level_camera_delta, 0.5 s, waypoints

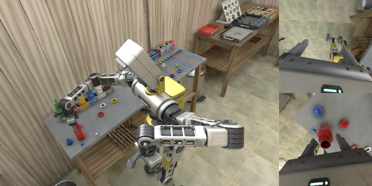R -523 963 816, 0 100 1, -35 -1 94, 68. L -26 735 388, 0 100 0, -55 0 84, 110. Base. Camera 1095, -6 65 76, 100 9 0

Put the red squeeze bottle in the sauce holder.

R500533500500500500500 L500500500 B500500500
